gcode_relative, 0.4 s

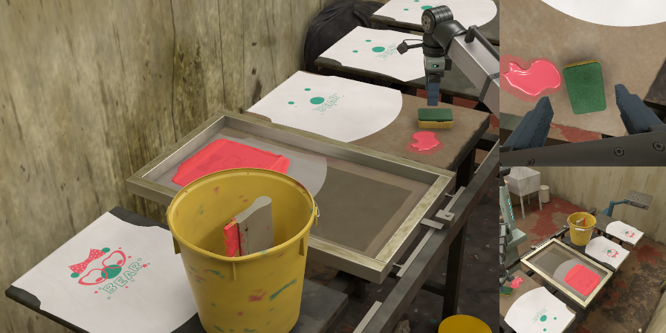R 671 -393 97, 0 0 -100, 43 -90 0, 83. Camera 1 1410 1091, 50 -68 -54, -83 -56 -6

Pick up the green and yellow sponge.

G91 G1 X-9.3 Y-6.0 Z-54.0
